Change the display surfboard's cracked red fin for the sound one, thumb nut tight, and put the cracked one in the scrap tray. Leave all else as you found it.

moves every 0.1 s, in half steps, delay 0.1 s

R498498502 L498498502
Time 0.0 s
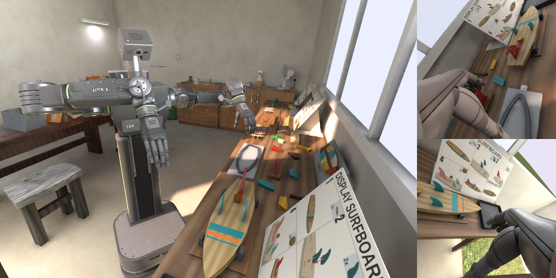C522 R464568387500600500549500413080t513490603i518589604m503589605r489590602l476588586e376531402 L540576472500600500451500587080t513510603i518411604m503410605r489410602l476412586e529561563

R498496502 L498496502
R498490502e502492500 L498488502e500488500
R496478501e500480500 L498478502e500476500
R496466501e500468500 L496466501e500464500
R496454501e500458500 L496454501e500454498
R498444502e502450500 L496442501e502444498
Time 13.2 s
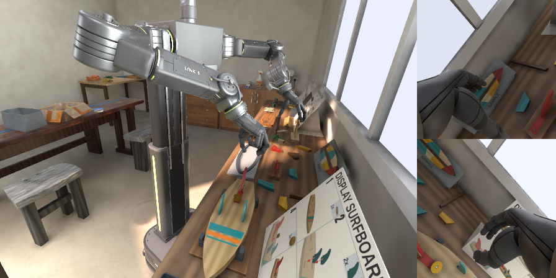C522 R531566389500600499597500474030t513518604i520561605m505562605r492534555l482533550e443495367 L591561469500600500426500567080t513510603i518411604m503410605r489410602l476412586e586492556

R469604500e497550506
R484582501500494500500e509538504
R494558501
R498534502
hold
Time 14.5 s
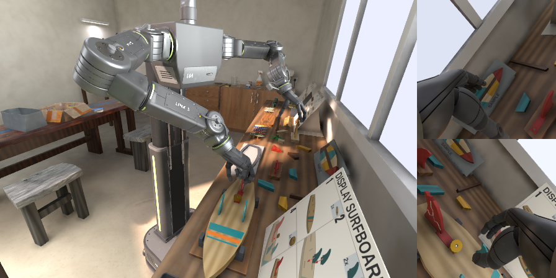C522 R524588389500600500598500483034t513516605i520562605m505562605r492534556l483533550e441506368 L591561469500600500425500567080t513510603i518411604m503410605r489410602l476412586e586493556

hold
hold
R498502502500510500500
R499506504500520500500
R501514506500538498500
R500520510500556500500
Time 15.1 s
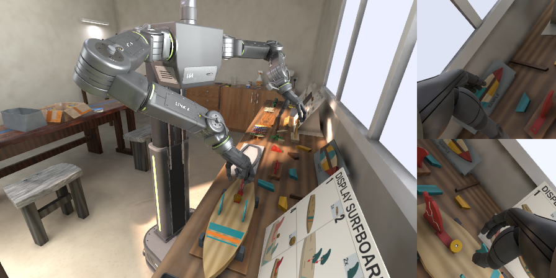C522 R524588389500600500598500478034t513516605i520562605m505562605r492534556l483533550e441507368 L591561469500600500425500567080t513510603i518411604m503410605r489410602l476412586e586493556

R502524511500570500500e530556514
R504526513498578500500e544558516
R504528513498580500500e553558520
R503528515498582498500e557558523
R504528513498578498500e558554525
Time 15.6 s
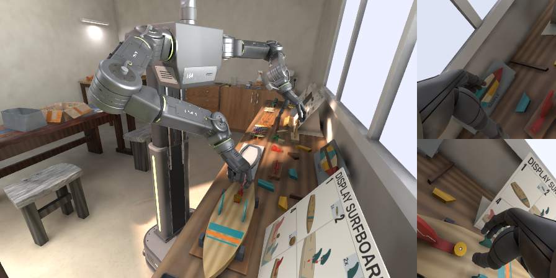C522 R525593391500600500578501437034t513516605i520562605m505562605r492534556l483533550e447517371 L591561469500600500425500567080t513510603i518411604m503410605r489410602l476412586e586493556

R505528517500572500500e588516517
R503530515500564500500e619470508
R502534509500556502500e629446508
R500538500498542502500e609456514
R498542498498526502500e574480518
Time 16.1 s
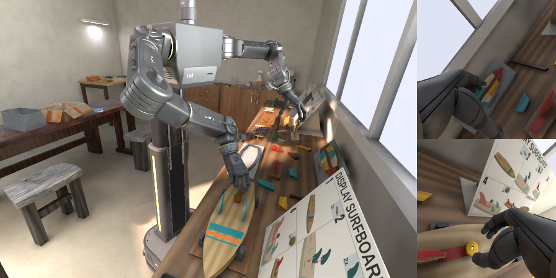C522 R526600394501600501538501408034t513516605i520562605m505562605r492534556l483533550e465519374 L591561469500600500425500567080t513510603i518411604m503410605r489410602l476412586e586493556

R496542497
R496538499
R496530499
R496520499
R498510500
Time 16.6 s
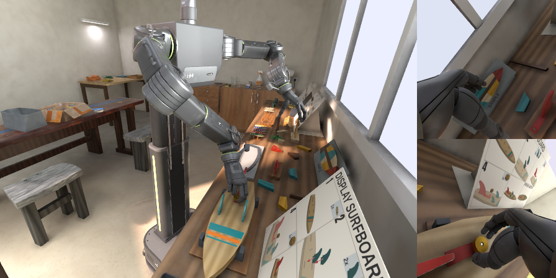C522 R526608394500600500527500404034t513516605i520562605m505562605r492534556l483533550e474518377 L591561469500600500425500567080t513510603i518411604m503410605r489410602l476412586e586493556

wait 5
R496500499
hold
hold
hold
Rt500504500i500496500m500497500
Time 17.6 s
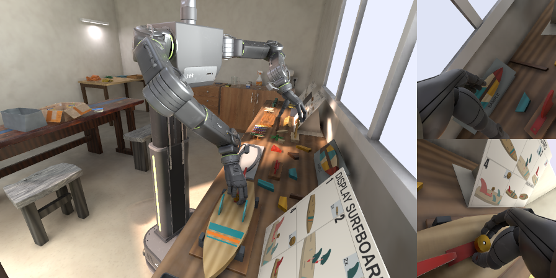C522 R526610393500600500528500404034t513516605i520562605m505562605r492534556l483533550e474519378 L591561469500600500425500567080t513510603i518411604m503410605r489410602l476412586e586493556

R498500502t500506500i500495500m500495500
Rt500506500i500494500m500495500
Rt500505500i500494500m500495500
Rt499500500i500494500m500495500
R498498502500494500500t500499500i500499500m500495500
R498498502500468500500t500505499i500497499m500498499r500500499e494484491
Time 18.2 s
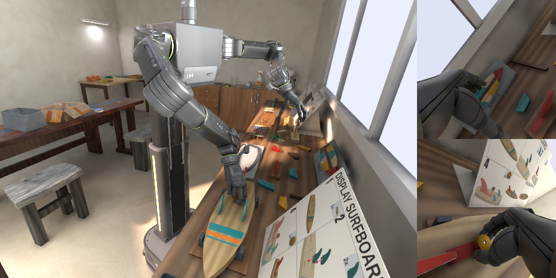C522 R526610394500600500528500404023t513521605i520556606m505556606r492534556l483533550e474519378 L591561469500600500425500567080t513510603i518411604m503410605r489410602l476412586e586493556

R498500502500436500500t501514497i499495498m500496498r500500498l500500498e473480481
R496500501500408500500t501516496i499494498r500500497e438486472
R498498502500392500500i499494498m500495498e410496471
R496498499500390500500t501516495i499493498m500494497r500500498l501500498e403500476
R496498499500392498500t501516495i499491498m500492497r500500498e418494480
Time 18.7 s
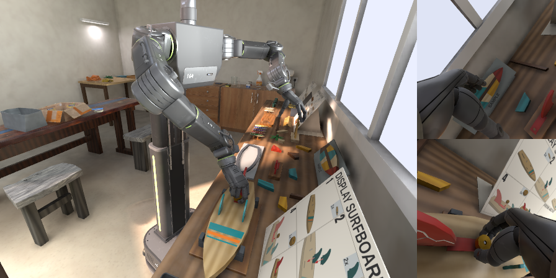C522 R526610394499600500566501424020t513522604i520555605m505556605r492534553l482533548e467517374 L591561469500600500426500567080t513510603i518411604m503410605r489410602l476412586e586493556

R496498497498398498500t501517495r500500498l501500498
R498498500498402498500i499491497r500500498l500500498
R498498500500404498500t500517495r500500498l500500498
R498498500500404500500
R498496500502404500500r500500498l500501498
